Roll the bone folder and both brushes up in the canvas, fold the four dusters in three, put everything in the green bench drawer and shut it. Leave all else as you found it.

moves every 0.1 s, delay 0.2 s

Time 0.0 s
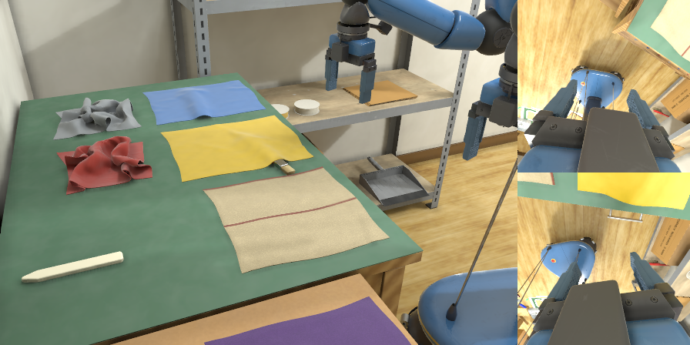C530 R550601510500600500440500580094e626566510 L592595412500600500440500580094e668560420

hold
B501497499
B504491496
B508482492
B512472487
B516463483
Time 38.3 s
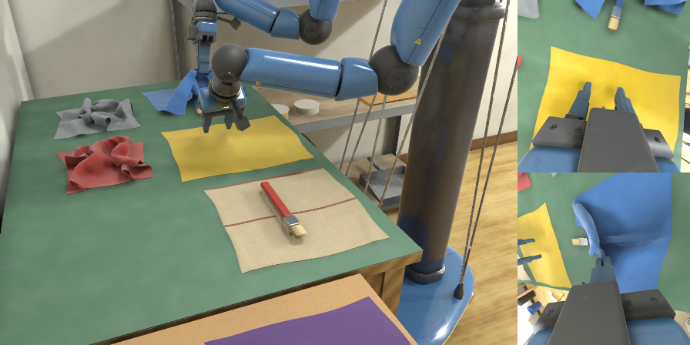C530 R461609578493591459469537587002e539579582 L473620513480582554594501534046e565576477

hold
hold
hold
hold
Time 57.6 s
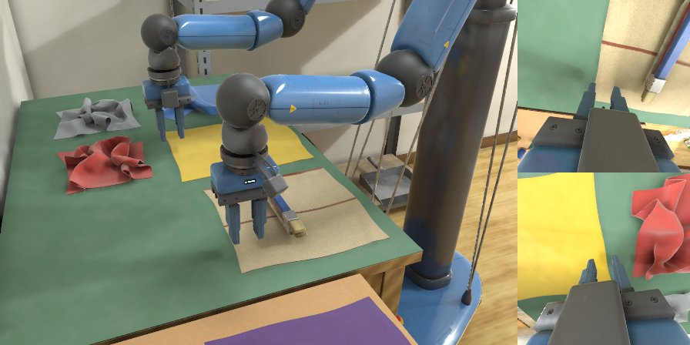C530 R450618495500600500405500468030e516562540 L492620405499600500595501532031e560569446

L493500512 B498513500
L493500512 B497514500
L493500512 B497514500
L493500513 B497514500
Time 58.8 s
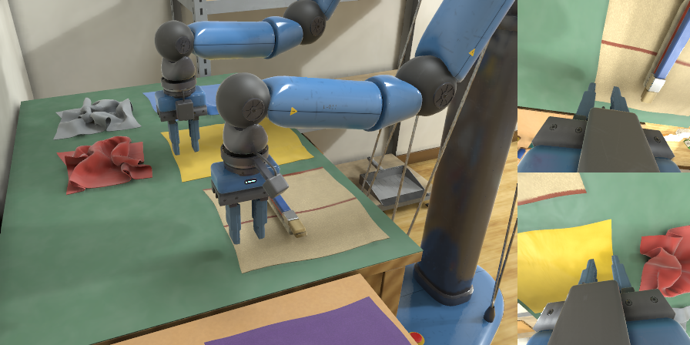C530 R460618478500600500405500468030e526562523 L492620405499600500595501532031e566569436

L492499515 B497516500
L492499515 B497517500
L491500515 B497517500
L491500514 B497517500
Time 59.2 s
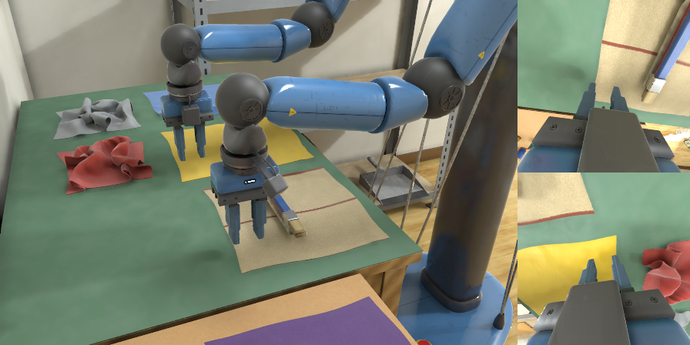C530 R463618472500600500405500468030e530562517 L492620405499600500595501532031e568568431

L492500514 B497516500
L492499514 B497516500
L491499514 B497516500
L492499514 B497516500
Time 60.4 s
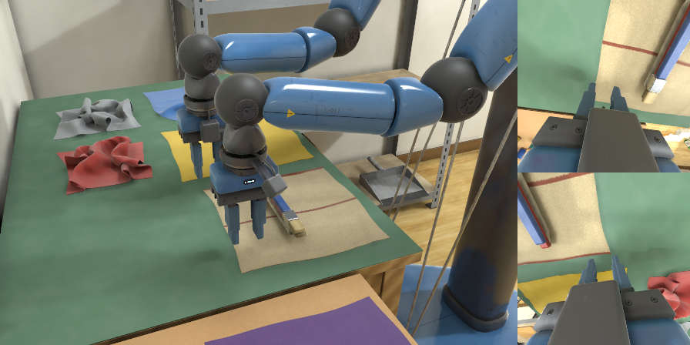C530 R474619454500600500405500468030e540562499 L492620405499600500595501532031e571564419

L494500509 B498510500
L495500508 B498510500
L496500508 B499509500
L496500507 B499508500
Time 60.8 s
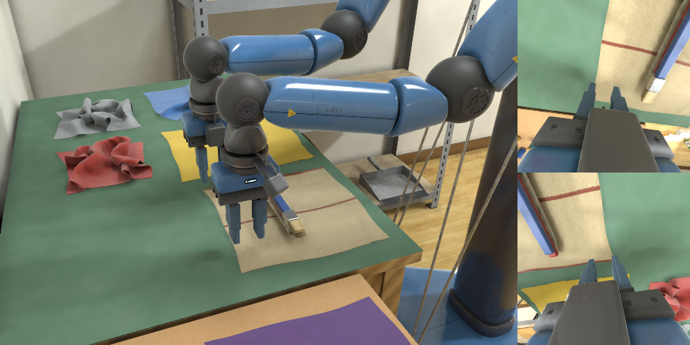C530 R476618450500600500405500468030e543562495 L492620405499600500595501532031e571563417

L496499506 B499507500
L497499506 B499506500
L497500505 B499505500
L498500504 B499504500
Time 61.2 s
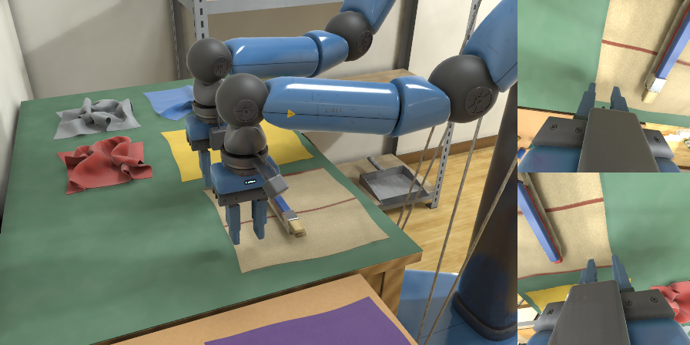C530 R478618447500600500405500468030e544562492 L492620405499600500595501532031e572562415

L498499503 B499504500
L499499502
hold
L500500501 B500500500
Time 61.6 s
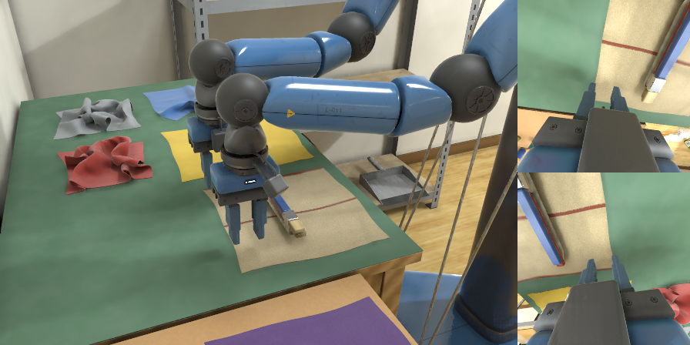C530 R479618445500600500405500468030e545562490 L492620405499600500595501532031e572561413

hold
hold
L501500500
hold
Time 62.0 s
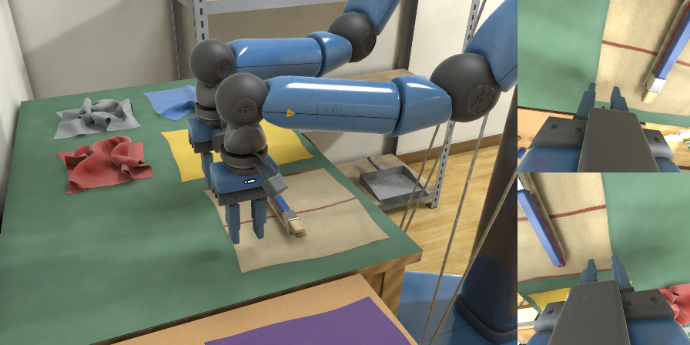C530 R479618445500600500405500468030e545562490 L492620405499600500595501532031e572561413

hold
hold
R501505500 L500504500
R501510500 L501508500
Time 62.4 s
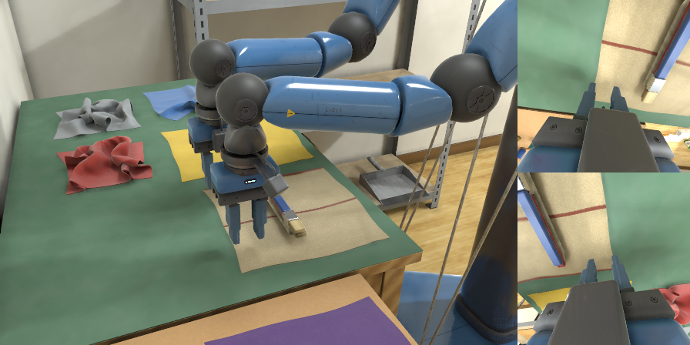C530 R479618445500600500405500468030e545562490 L492620405499600500595501532031e572561413

R502512500 L502510500
R501511500 L501510500
R502511500 L501509500500500499500
R501511500 L501508500
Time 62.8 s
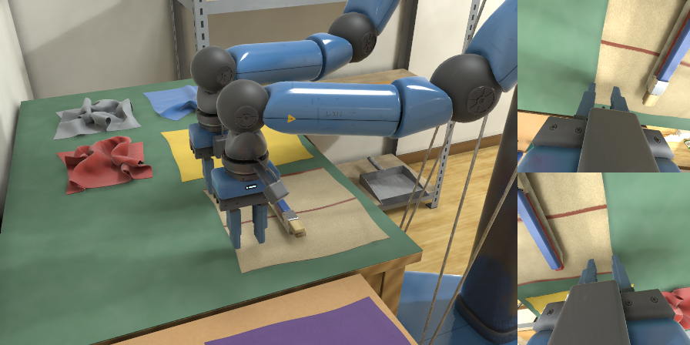C530 R480622445500600500405500468030e546563490 L492623405499600500595501532031e572562413

R501507501 L501505500
hold
L500500500
hold
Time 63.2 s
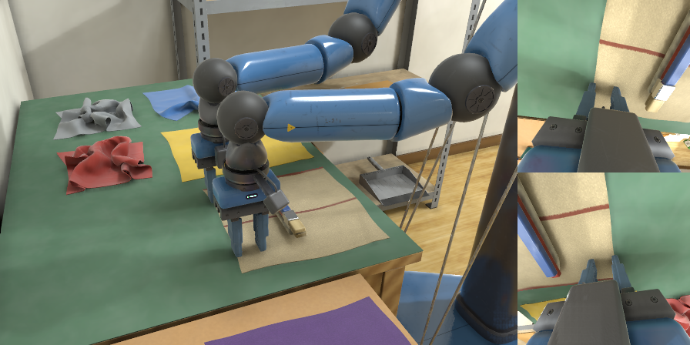C530 R480626445500600500405500468030e546563490 L493626405500600500595500532031e572561413

hold
R500501500 L500500500
R500503500 L500501500
R500503500 L500502500
R501503500
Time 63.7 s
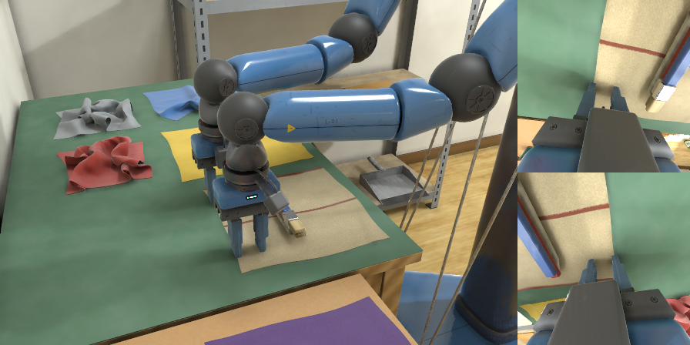C530 R480626445500600500405500468030e546563490 L493626405500600500595500532031e572561413

L500501500
R501503500500500500493 L500502500500500500495
L501502500
R502503501500500499490 L502503501500500500490
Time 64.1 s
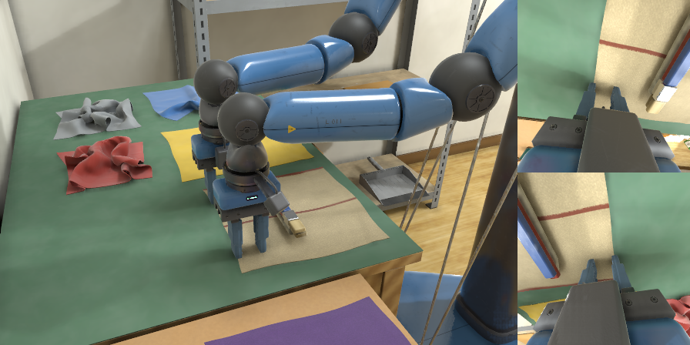C530 R480627445500600500405500468030e546563490 L493627405500600500595500532031e572561413

R503503501 L503503501
R503503502500500500495 L503503501500500499495
R504504502 L503503501
R504504502501500499496 L503503501500500500496
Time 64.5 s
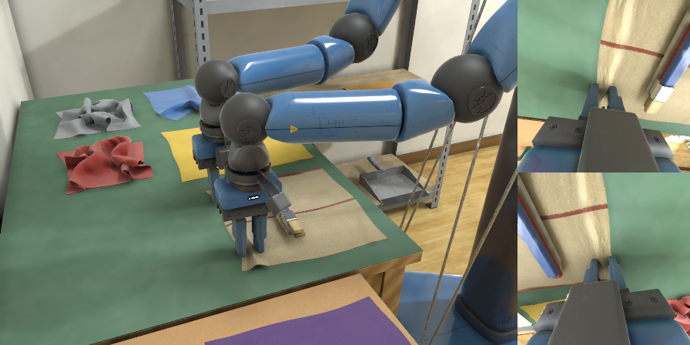C530 R481627445500600499405499468016e546563490 L493627405500600500595500532017e572562414

R504503502 L504503501
R503503501500500499496 L503503501500500499496
R503503501 L503503501
R503504502500500500497 L503503501500500499497
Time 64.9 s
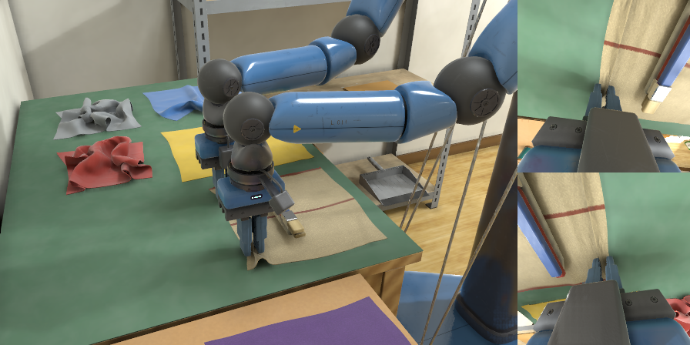C530 R482627445500600500405500468008e547564491 L494627406499600500595501532009e574563414

R503504502 L504503501
R503503502 L504503501
R503503502
R503504501 L503504501
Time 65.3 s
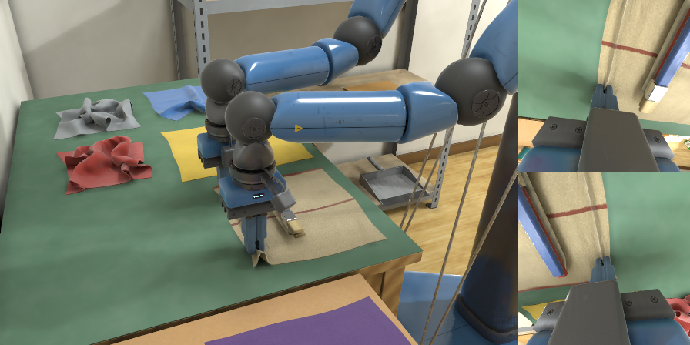C530 R482627446499600499405499468002e549565491 L495627406500600499595500532005e574563414

L503503501501500500490
R502504501
L501503499500500499500
R501503501 L501503499
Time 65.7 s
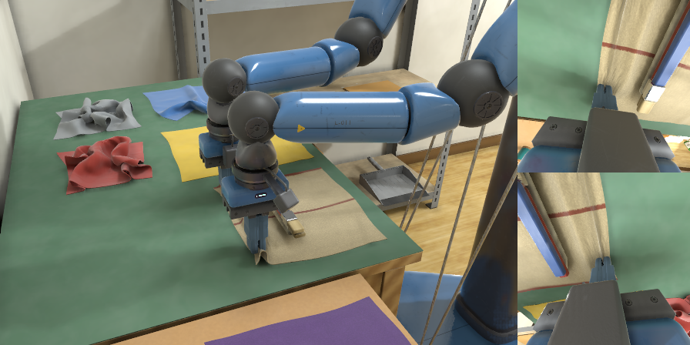C530 R483627446499600499405499468002e549565492 L496627407499600500595501532002e575564414

hold
R501504501
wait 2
R503498502500500501500 L503497500499500502500
R505492502499500503500 L505492500498500505500
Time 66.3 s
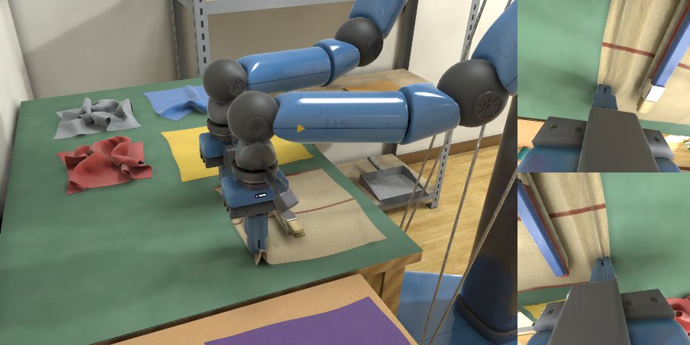C530 R483627446499600499405499468002e549566492 L496627407500600500595500532002e575564414

R505488502498500505500 L506488501498500506500
R506487503498500507500 L507487502498500506500
R507487504498500508500 L508487503497500507500
R508488503497500508500 L508488503497500508500
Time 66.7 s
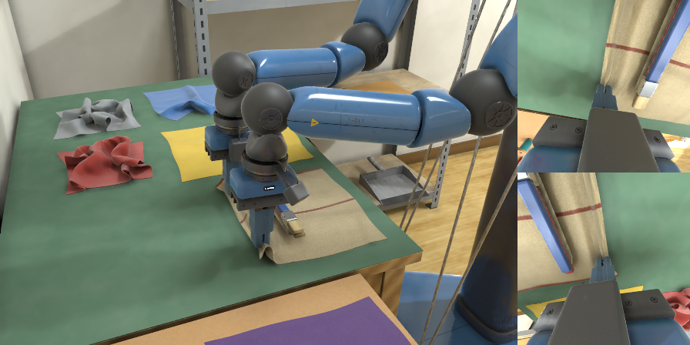C530 R485624446495600498405494468002e553568494 L497624407494600498595506532002e581568415

R508490503497500508500 L508490503497500509500
R509491503497500509500 L509491503497500509500
R510492504497500509500 L510492503496500509500
R510494504497500509500 L510494503496500509500
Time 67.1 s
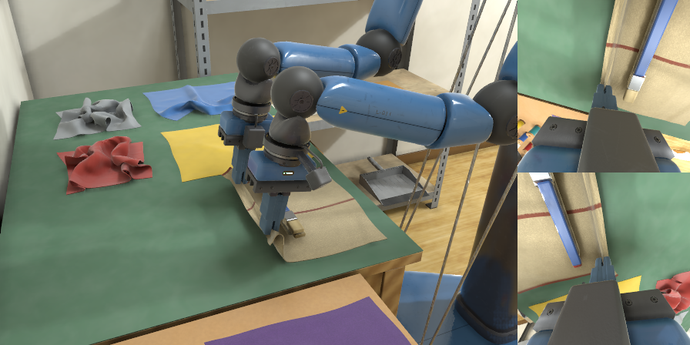C530 R489618448481598493407480469002e562573499 L501618408480598494593521531002e590573417

R510496504497500510500 L510496504497500510500
R510497504497500510500 L510497504497500510500
R511497505496501511500 L510498504496500511500
R511497504496500511500 L511498504496500511500
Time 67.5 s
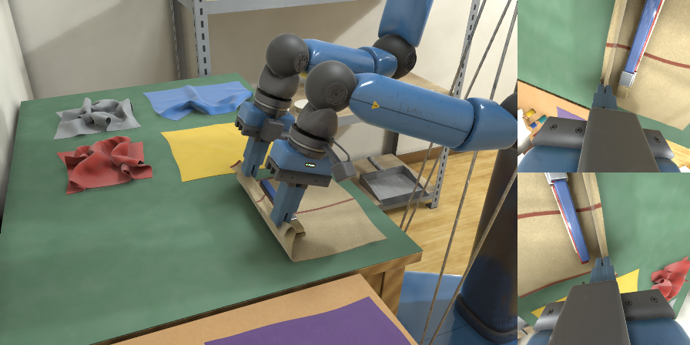C530 R493616450467594489411465470002e572577505 L506616410466593489589536530002e602577418

R511498504496500511500 L511498504496500511500
R510498504496500511500 L510498504496500511500
R509500504497500510500 L509499504496500511500
R508501503497500510500 L509501503496500510500
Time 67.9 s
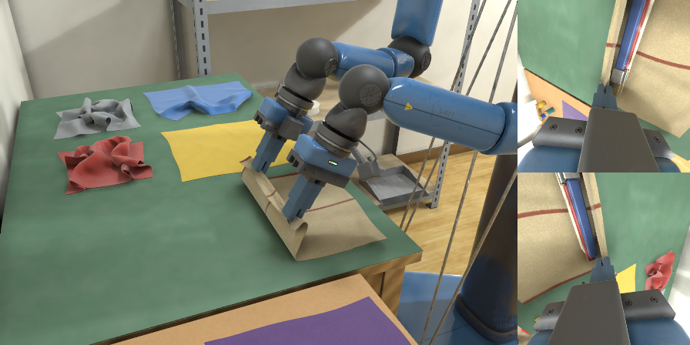C530 R498615451452586484418449473002e582580513 L510615412451586484581551527002e616580419

R508503503496500511500 L508503503496500510500
R508505503496500511500 L508505503496500511500
R508506503496500511500 L508506502496500511500
R507507503496500510500 L507506502497500510500
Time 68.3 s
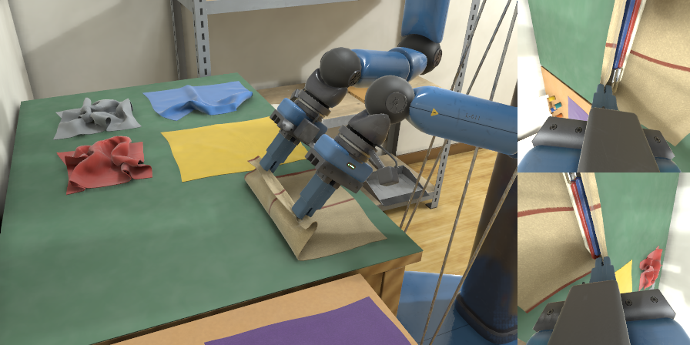C530 R501616453439576480428435476002e591581521 L514616413438576479572565524002e628581419

R504505502498500506500 L504504501498500506500
L501502501
hold
hold
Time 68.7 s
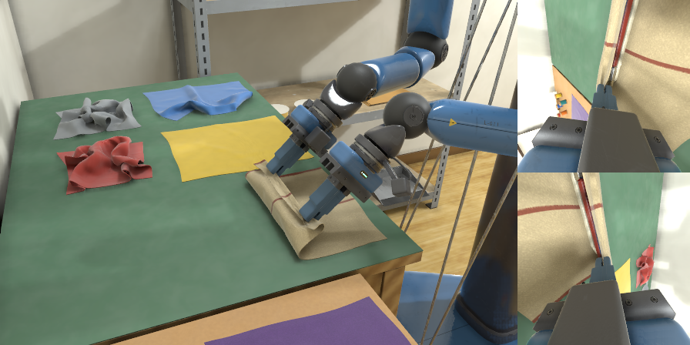C530 R504618453430568477436427478002e597580528 L517618414430568477564574521002e637580418

hold
hold
hold
hold
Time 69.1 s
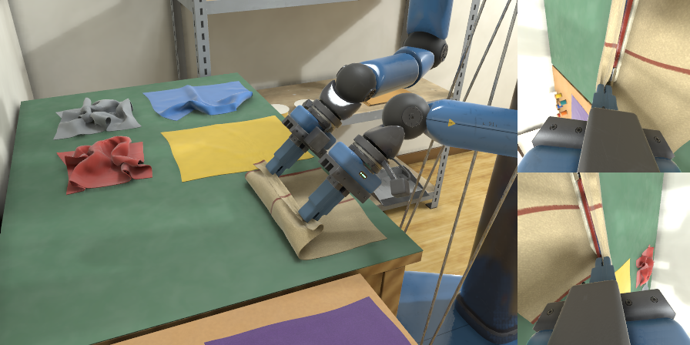C530 R504618453430568477436427478002e597580528 L516618414430568477564574521002e637580418

hold
hold
L500500500500500501500
hold
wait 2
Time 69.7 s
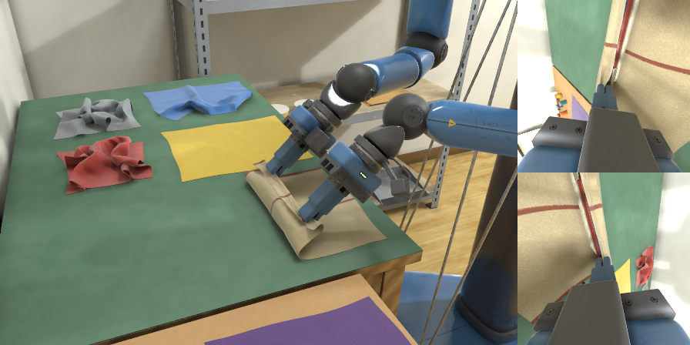C530 R504618453430568477436427478002e597580528 L516618414430567477564574521002e637580418

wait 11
R501500500500500500520
hold
R500499501
hold
R500500500
hold
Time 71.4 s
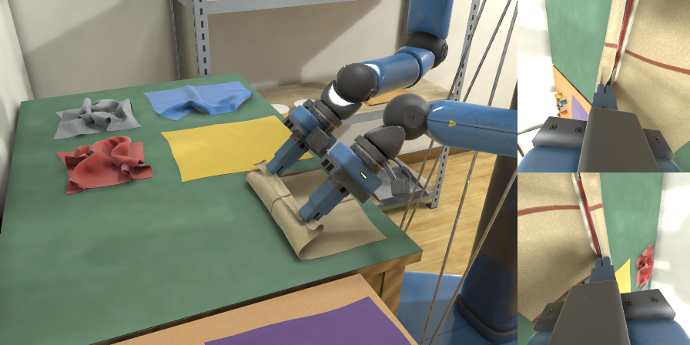C530 R504618453430568477436427478002e597580528 L516618414430567477564574521002e637580418

R502499500500500500504
R509498503501500497500
R516497506502500495504
R515495505502500494500
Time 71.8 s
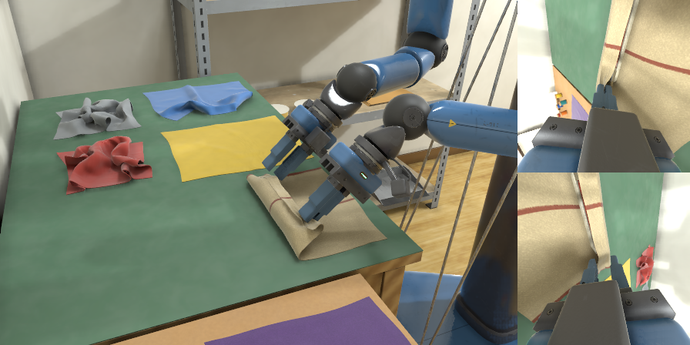C530 R504618454430568477436427478026e597580528 L516618414430567477564574521002e637580418

R511494502502500492509
R506492499504500489500
R503491496505500487509
R501490494505500485500 L500500499
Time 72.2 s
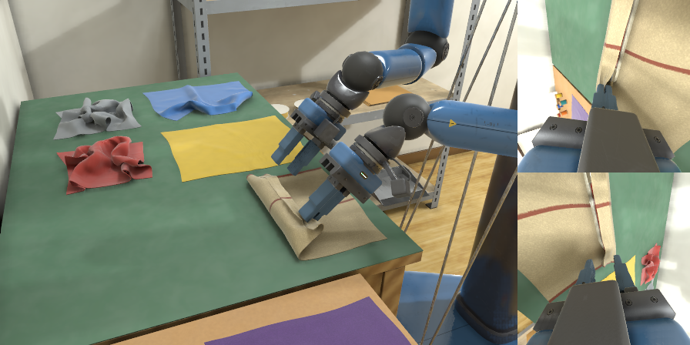C530 R510616455437575479429434476039e598580529 L516618414430567477564574521002e637580418

R500490493505500484507
R500492492506500485500
R499496493506500485505
R497499493505500485500
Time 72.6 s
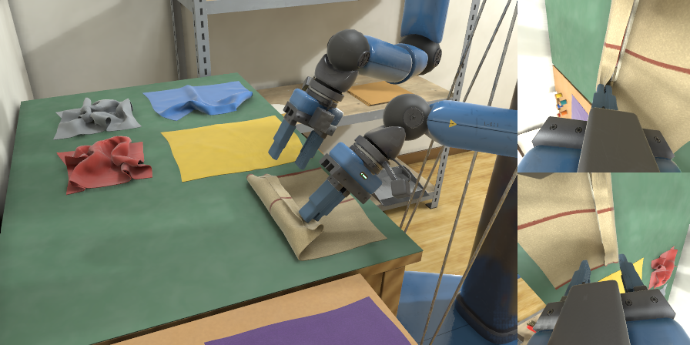C530 R511612453455588484417452472055e590581519 L516618414430567477564574521002e637580418

R495500492505500485505
R492501491505500485500
R490501491505500485505
R489502490506500485500
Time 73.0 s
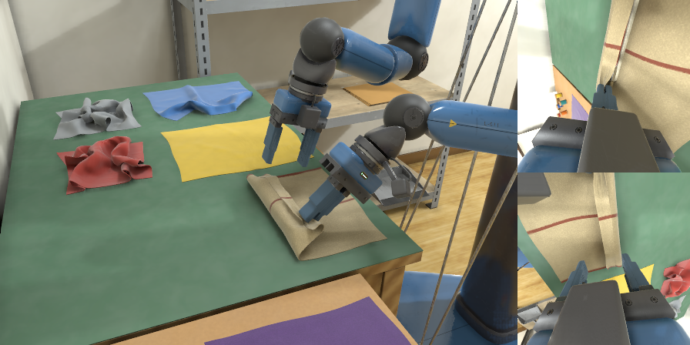C530 R510611450476597492408475469065e578579508 L516618414430567477564574521002e637580418

R489501490505500487500
R493500495503500492500
R498500499
hold
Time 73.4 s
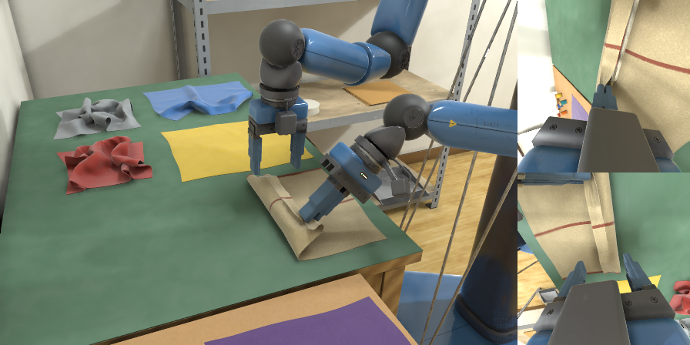C530 R505612445498600499405498468070e564574497 L516618414430567477564574521002e637580418

hold
hold
R501500499
R506505497
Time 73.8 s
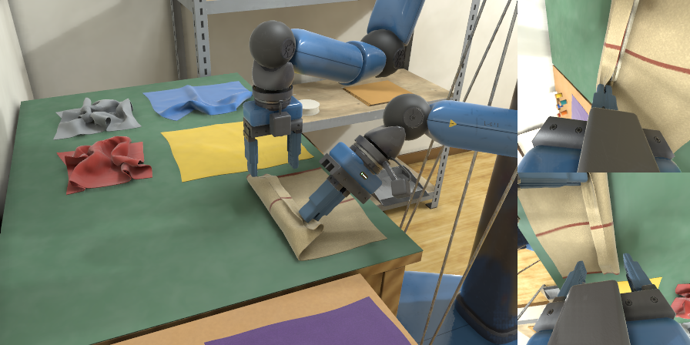C530 R504612445500600500405500468070e563573496 L516618414430567477564574521002e637580418

R513509494
R514511494499500501500
R511509496
R508508498
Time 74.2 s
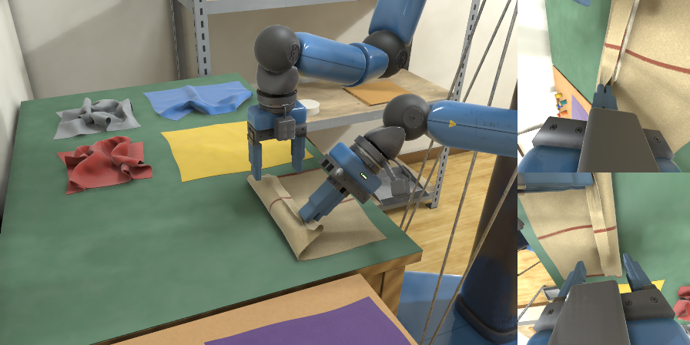C530 R507614444500600500405500468070e564573496 L516618414430567477564574521002e637580418

R505508499
R503507499
R502505500
R503502501
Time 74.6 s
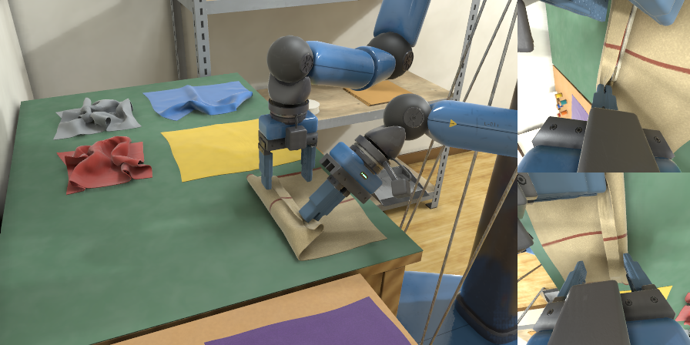C530 R511618443499600500405499468070e567575498 L516618414430567477564574521002e637580418

R504500501
R504500502
R504499502
R504498502
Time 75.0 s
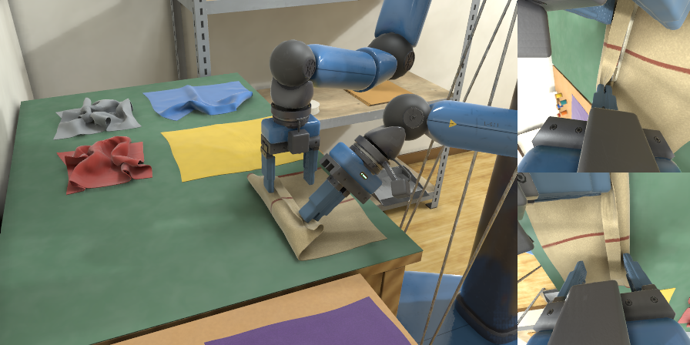C530 R512619443499600499405499468070e568575498 L516618414430567477564574521002e637580418

R504497501
R504497501
R504497501
R504497502
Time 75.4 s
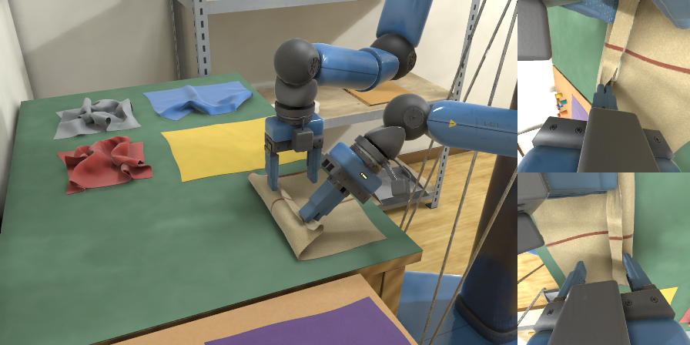C530 R514618443499600499405499468070e570576499 L516618414430567477564574521002e637580418

R505497502
R506498502
R507499503
R507500503
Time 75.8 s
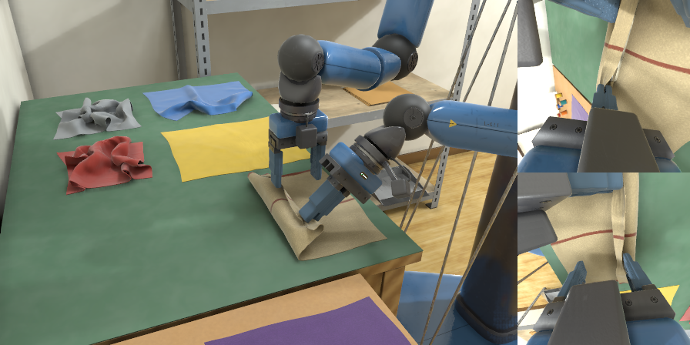C530 R516617444499600499405499468070e571576500 L516618414430567477564574521002e637580418

R507501503
R508503503
R508504503
hold
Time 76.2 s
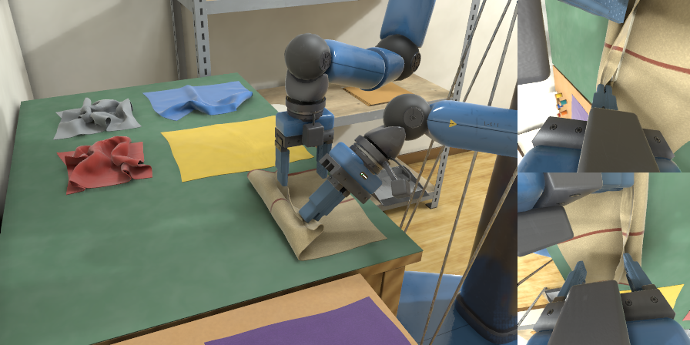C530 R518617445499600499405499468070e573577502 L516618414430567477564574521002e637580418

hold
hold
hold
L500499500500500500522
hold
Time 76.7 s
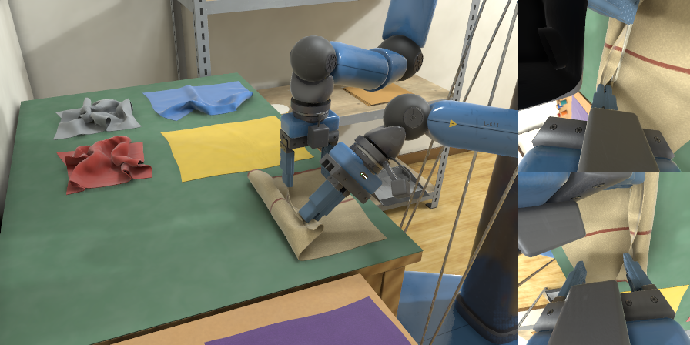C530 R521618446499600499405499468070e574578503 L516618414430567477564574521002e637580418

hold
L500500500
hold
hold
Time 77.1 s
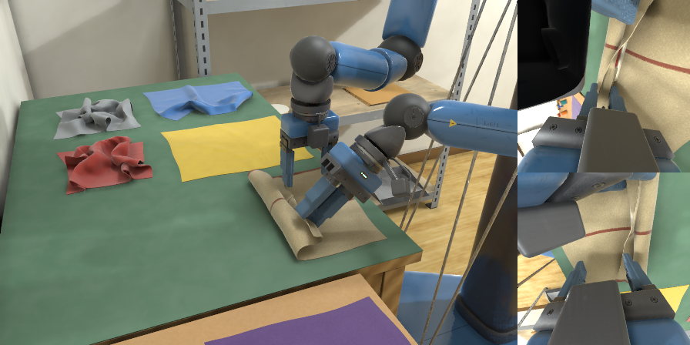C530 R521618446499600499405499468070e574578503 L516618414430567477564574521024e637580418

R500498501 L505499502500500498503
R499496502500501499500 L513497505501500496500
R497495503 L516495507502500494503
R496494503 L514495505503499493500
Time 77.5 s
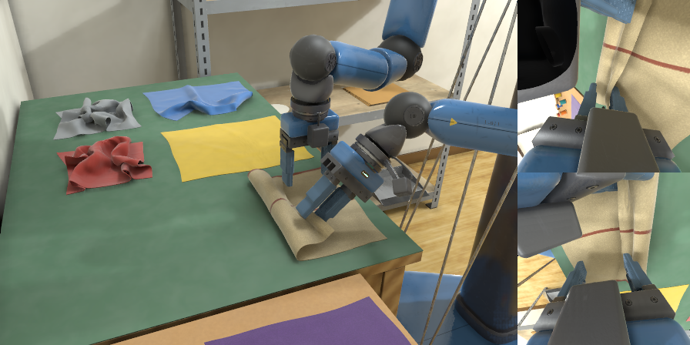C530 R521618446500600500405499468070e574578503 L518618414431569477565573521027e637580418

R494495502501500500500 L508494504503499491509
R492496501 L503493503504500488500
R491497501 L500492502505500486508
R490497500 L499490502506500485500
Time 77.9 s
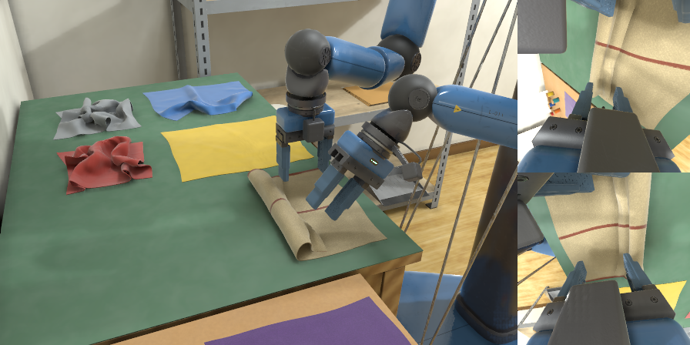C530 R519616447500600500405500469070e573577502 L523615416438576479572565524040e638580418

R489497499 L499491503506500485508
R488498499 L498494502505500485500
R489499499 L497497501505500484505
R491500499 L495499501505500485500
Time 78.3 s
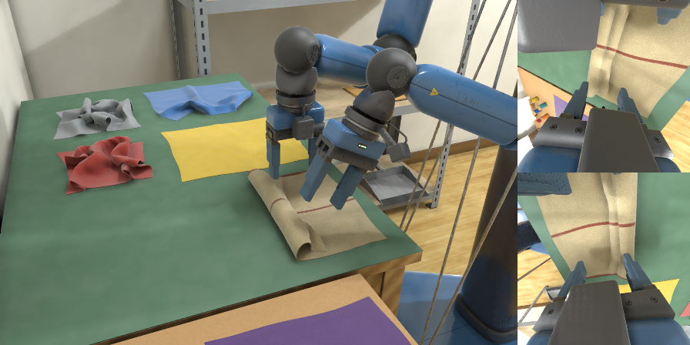C530 R514614447500600500405501469070e570576500 L523611417459590486585543529056e625581419

R491500499 L493501500505500485505
R492501499 L492502499506500485500
R492501499 L490502498506500485505
R492500499 L488502498505500485500
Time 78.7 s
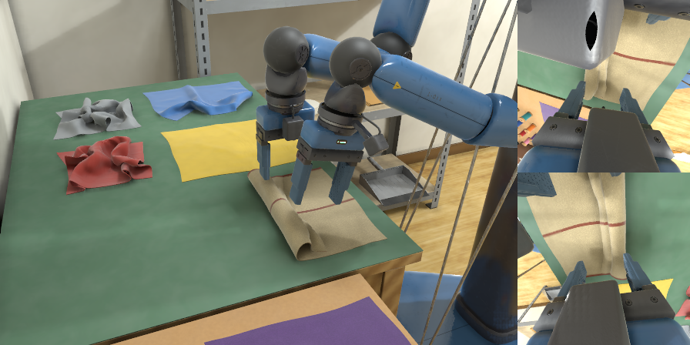C530 R510614447500600500405501469070e567575499 L520611418481598493593520531066e610579420

R494500499 L490501498504500488500
hold
R500500500
hold
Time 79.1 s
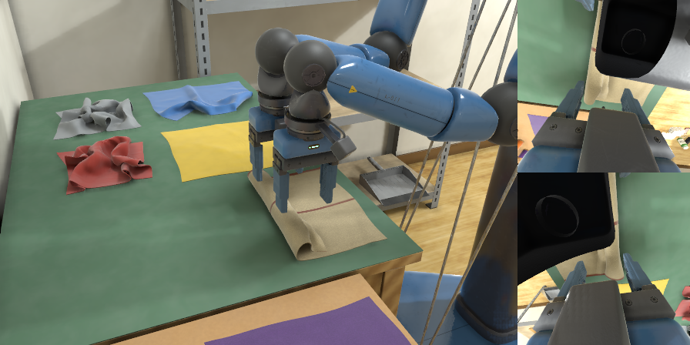C530 R506615446500600500405501469070e565574498 L516612417500600500595500532071e594574419

hold
hold
R496503499500500498500 L496505499501500497500
R492505497501499495500 L492510498501500495500
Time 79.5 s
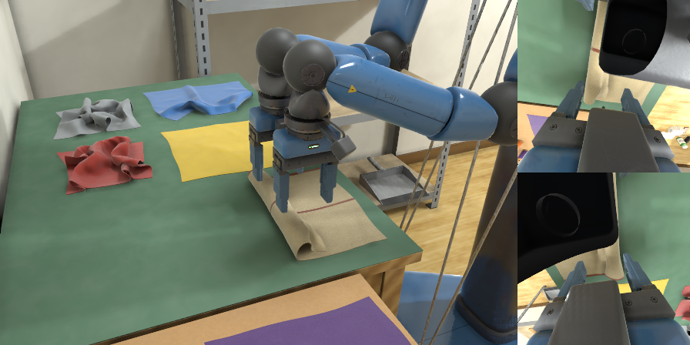C530 R507615446500600500405500469070e565574498 L516612417500600500595500532071e593574418

R491506497502499494500 L491512498502500495500
R493507498502500495500 L494512498502500495500
R497507499501500496500 L497511499501500495500
R500507500501500496500 L500510500501500496500
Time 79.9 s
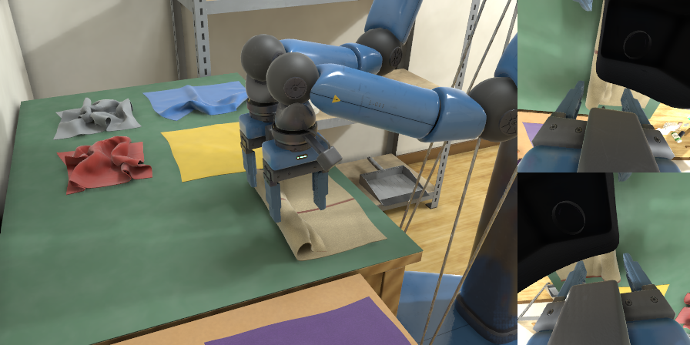C530 R504617445507600502406508468070e561572495 L513617416507600502595493532071e589572418

R501509501501500496500 L501510501501500497500
R502511501501500497500 L501511501501500497500
R501511500501500497500 L501511501502500497500
R501511500501500497500 L501510500502500497500
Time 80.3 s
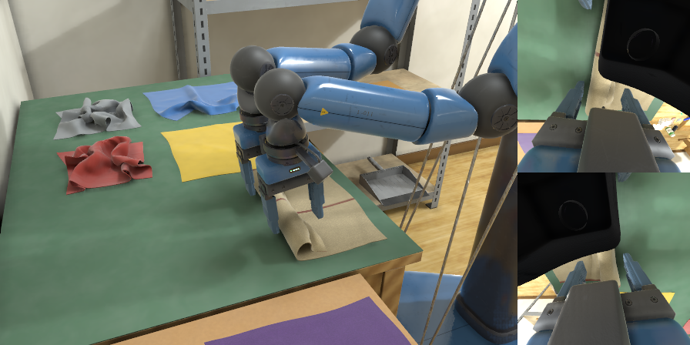C530 R503621445513599504406514468070e558570493 L513621416513599504594486532071e585570417

R500507500
L500501500
hold
R501499500500500500495 L501500500500500500495
